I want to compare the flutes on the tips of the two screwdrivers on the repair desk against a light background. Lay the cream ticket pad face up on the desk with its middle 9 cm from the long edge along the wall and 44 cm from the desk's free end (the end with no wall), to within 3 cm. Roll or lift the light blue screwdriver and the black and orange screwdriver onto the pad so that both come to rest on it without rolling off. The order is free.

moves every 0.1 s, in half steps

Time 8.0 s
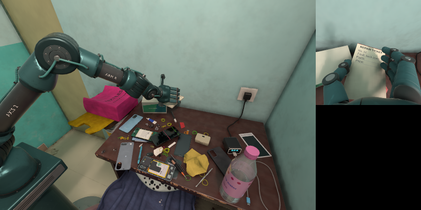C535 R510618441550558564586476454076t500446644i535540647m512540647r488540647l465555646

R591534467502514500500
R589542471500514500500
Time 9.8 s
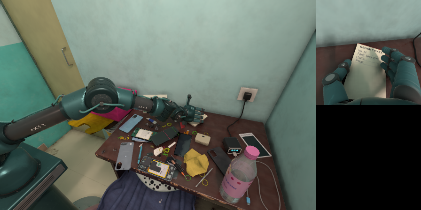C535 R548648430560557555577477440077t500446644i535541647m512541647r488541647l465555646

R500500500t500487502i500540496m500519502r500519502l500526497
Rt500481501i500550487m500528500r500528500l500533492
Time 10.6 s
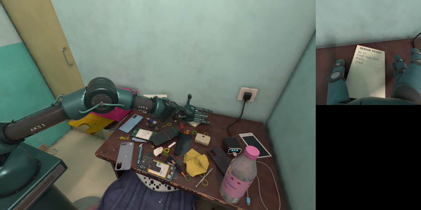C535 R548647430560557556577478440126t500426645i535599632m512574647r488574647l465602629

R493466495498496500500t500505499m500492500r500492500
R484442486498492498500t500509500m500490500r500490500
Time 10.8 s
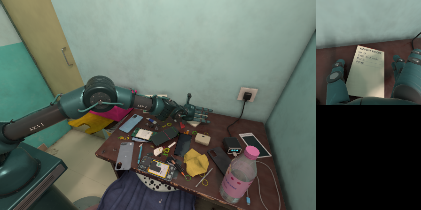C535 R547644430559557556577478441123t500428645i535601631m512569647r488569647l465602630

R466434472498488500500t500510499m500490499r500490499
R447446458498484500500t500509499m500490499r500490499l500501499
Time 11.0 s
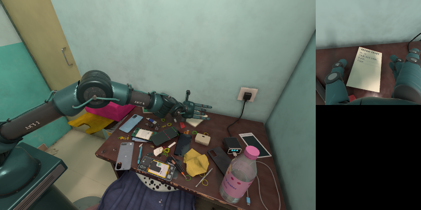C535 R545639428558557558579477443114t500432645i535599632m512564647r488564647l465601630

R433472444496480500500t500508499m500490500r500490500
R424492437496476500500t500507499m500489500r500489500
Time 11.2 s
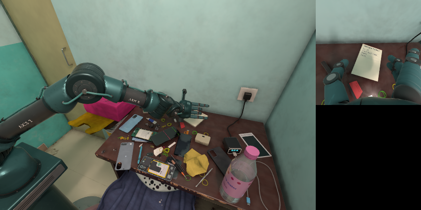C535 R539633423555558561582477448102t500437645i535598633m512558646r488558646l465601631

R420500433498476502500t500507499m500489500r500489500
R420504433498476502500t500507500m500488497r500488497
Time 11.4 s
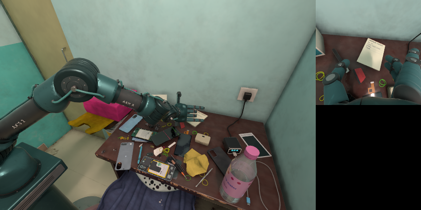C535 R528633414548559565587476457090t500442644i535598633m512549646r488549646l465601631

R420504435498474500500t500508500m500489492r500489492
R420504435496474502500t500509500m500489488r500489488
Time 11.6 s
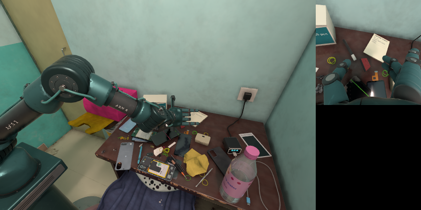C535 R519633407542559569591475466078t500445645i535598633m512541643r488541643l465601631

R420504433496474502500t500510498m500490487r500490487
R420504433498474502500t500511495m500490492r500490492
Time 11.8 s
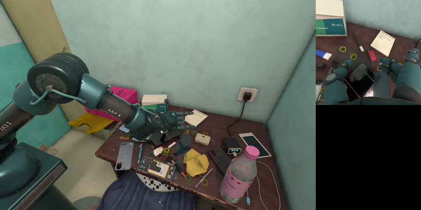C535 R510633400535560571593475475066t500449644i535598633m512534635r488534635l465601631

R422504435498476502500t500511491m500490496r500490496
R422504435496476502500t500510489m500490499r500490499
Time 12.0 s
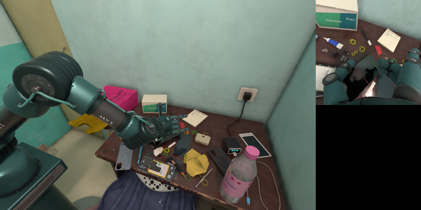C535 R501634393529561574595475483053t500457641i535598633m512528631r488528631l465601631

R420502435496474500500t500510487m500494499r500494499
R420504435498474500500t500509491m500495500r500495500
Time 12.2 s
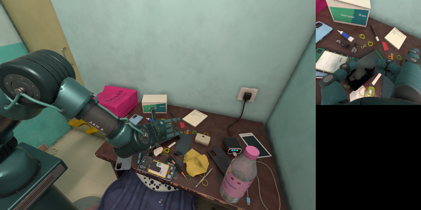C535 R492634386522562575596475492041t500464633i535598633m512523631r488523631l465601631

R422506437498476502500t500509495m500495500r500495500
R426510440496476502500t500508499
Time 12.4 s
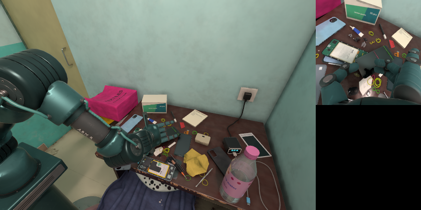C535 R484634379516562576597475500034t500469628i535598633m512521631r488521631l465601631

R433514444498478502500t500507501
R442520451498482502500t500507501
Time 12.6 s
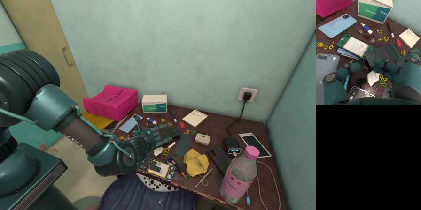C535 R478635375511563577597475507029t500472628i535598633m512519631r488519631l465601631

R449524458498484502500t500506500
R456526467498486500500t500505500
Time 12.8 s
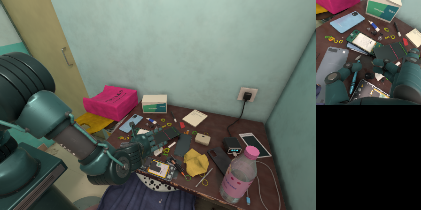C535 R471638369505564577596475514024t500476629i535598633m512518631r488518631l465601631

R466526472498488500500t500502499i500504497m500498499r500498499
R478520481498492502500t500504497i500502499m500496498r500496498l500499501
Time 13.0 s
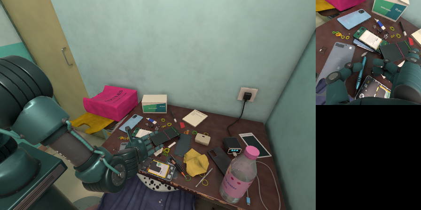C535 R467641366502564577595475518022t500478629i535599633m512518631r488518631l465601631

R491510491t500500499i500504496m500499500r500499500l500502498
Rt500502500i500502498m500501501r500501501
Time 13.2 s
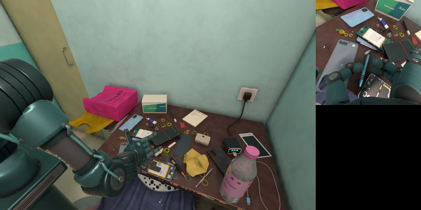C535 R465642364501564577595476519019t500479627i535600632m512516630r488516630l465600631

Rt500501501i500504497m500502501r500502501
R500500500i500503497l500503497
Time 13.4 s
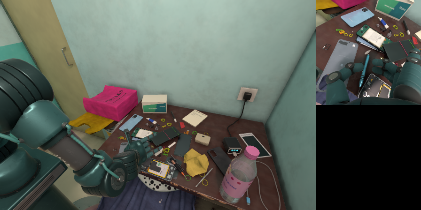C535 R466642364500564577595476520020t500479628i535600631m512517630r488517630l465600631

R500512500
R498530502
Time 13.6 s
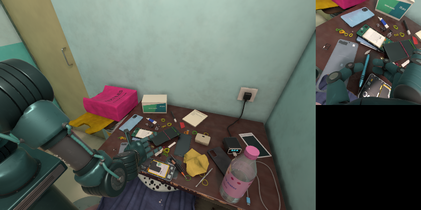C535 R465643364500564577595476520020t500480628i535602630m512517631r488518631l465601631

R497538504
R496538502
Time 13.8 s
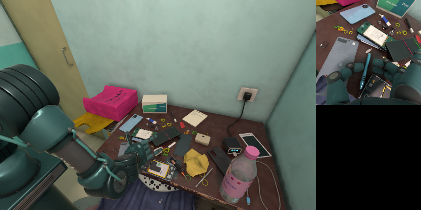C535 R465647365500564577595476520020t500480628i535602629m512518631r488518631l465601631

R500530500
R500522500
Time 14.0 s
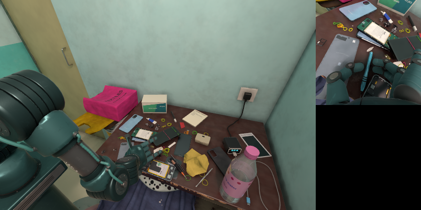C535 R465650365500564577595476520020t500480628i535602629m512518631r488518631l465601631

R500512500
R500506500
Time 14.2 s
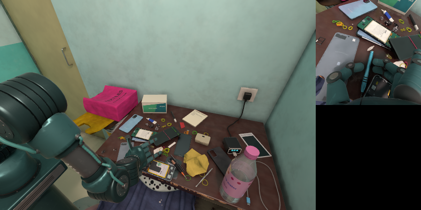C535 R465652365500564577595476520019t500480628i535602629m512518631r488518631l465601631

hold
hold
Rt500503500m500497500r500497500l500502498
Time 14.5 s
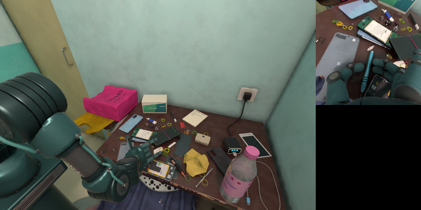C535 R465652365500564576595477520019t500480628i535602629m512518631r488518631l465601631

Rt500505500m500495500r500495500
Rm500495500r500495500
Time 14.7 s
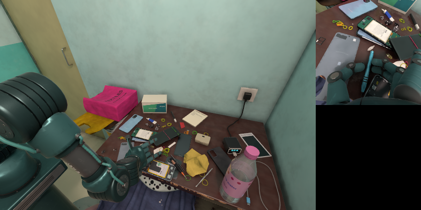C535 R465652365500565576595477520014t500482628i535602629m512514631r488514631l465600631

Rm500495500r500495500
Rt500503501m500495500r500495500
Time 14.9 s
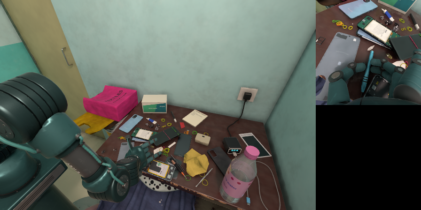C535 R465652365500565576595477520010t500484628i535602629m512512631r488513631l465600632

Rt500503501m500495500r500495500
Rt500504500m500495500r500495500
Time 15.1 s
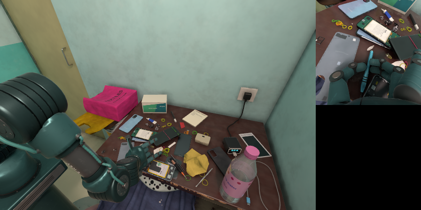C535 R465652365500564577595476520006t500486629i535602629m512509631r488511631l465600632

Rt500504500m500495500r500495500
Rt500505500m500496500r500495500
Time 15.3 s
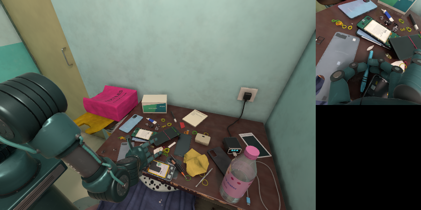C535 R465652365501564577595476520003t500487629i535602629m512507631r488510631l465600632

Rt500505500r500494500
R498500500t500501499i500500501m500500499r500498499
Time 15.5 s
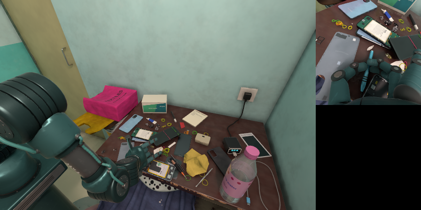C535 R465652365501564577595476520001t500488630i535603629m512505631r488510632l465600632

R498494502t500502497i500496504m500499499r500496498l500500499
R498484502t500503496i500494505m500498498l500496503
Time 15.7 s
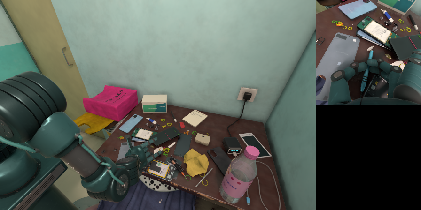C535 R465651365501564577595476520001t500488629i535602629m512505630r488510632l465599632

R500474500t500503498i500492506m500498500r500496498l500495504
R500468500i500495504m500499500
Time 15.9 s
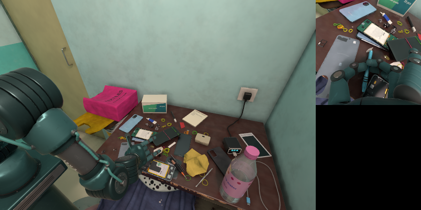C535 R465648365500564577595476520000t500488629i535596635m512503630r488510631l465593637

R500460500i500494504l500501499
R500466500l500503498
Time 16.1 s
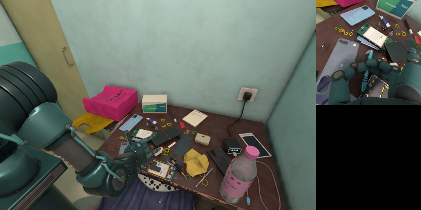C535 R465643365501564577595476519000t500488629i535593637m512503630r488510631l465592638

R500482500i500497502
R500496500
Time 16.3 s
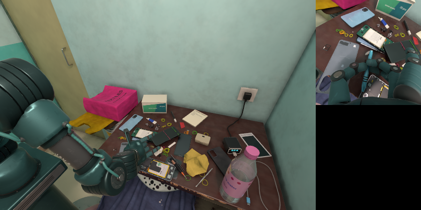C535 R465642365501564577595476520000t500488629i535591638m512503630r488510631l465594637

hold
hold
R518484512500504500500
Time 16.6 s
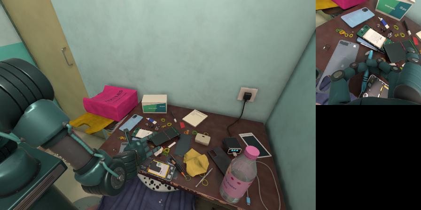C535 R465642365500564577595476520000t500488629i535591638m512503630r488510631l465595636

R540470528500508500500
R559466541500512500500
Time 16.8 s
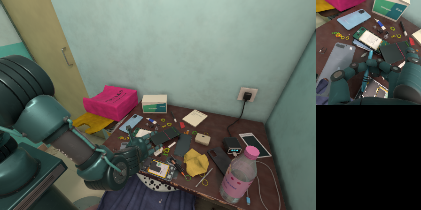C535 R468640367502564577596476518000t500488629i535591638m512503630r488510631l465595636

R573470552500516500500
R581482557500520498500
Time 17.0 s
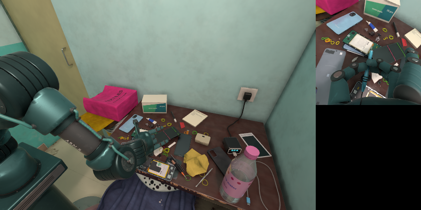C535 R475636372506564576596476513000t500488629i535591638m512503630r488510631l465595636

R586494560500522498500
R586500560500522500500i500498501
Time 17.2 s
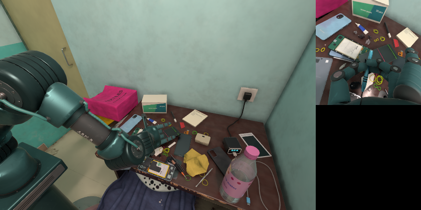C535 R486635380513565575597476504000t500488629i535591638m512503630r488510631l465595636

R586500562502524500500t500503498i500496502l500499500
R588500560502524498500i500495503m500499499r500495497l500498501
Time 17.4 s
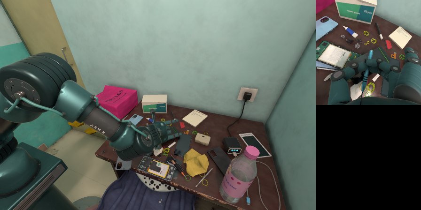C535 R494635385517565574597477498000t500488629i535590639m512503630r488510631l465595636

R588500562500522498500t500504497i500494503l500497502
R588500562500522498500i500494504l500499501
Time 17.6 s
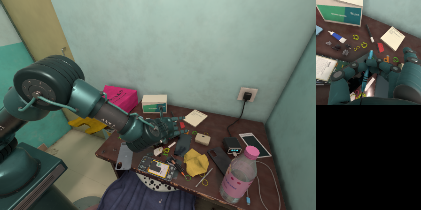C535 R503635392523564573597476490000t500488629i535587640m512503629r488510631l465590639

R588500562500524498500i500494503
R588500562500524498500i500495503l500501499
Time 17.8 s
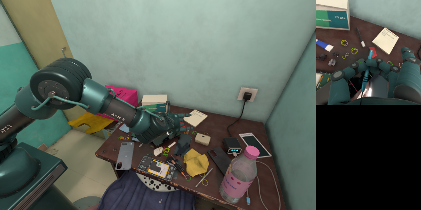C535 R515635400531564570595476480000t500488629i535583643m512502629r488510631l465589640

R586502560500524498500
R588502560500524498500
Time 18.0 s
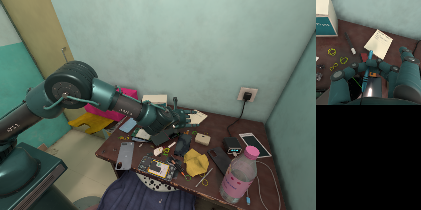C535 R525635407536565567593477472000t500488629i535580644m512502629r488510631l465589640

R588500560500522498500i500498501r500494497l500497502
R586502560500522498500t500504498l500495503
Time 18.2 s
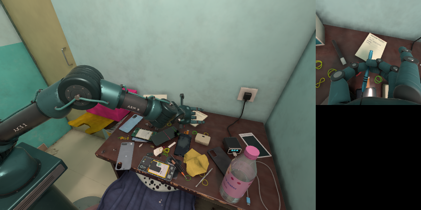C535 R534635414541565564591476465000t500488629i535579645m512502629r488510631l465589640

R584506559500522498500
R575514554500520498500
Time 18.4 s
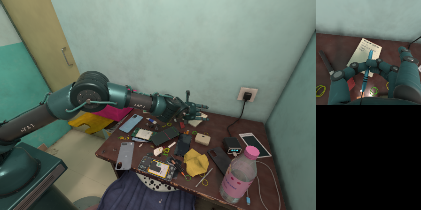C535 R543635420546565561588476458000t500488629i535579645m512502629r488510631l465585642

R566524547500518498500
R550536532500514498500i500499500l500498501
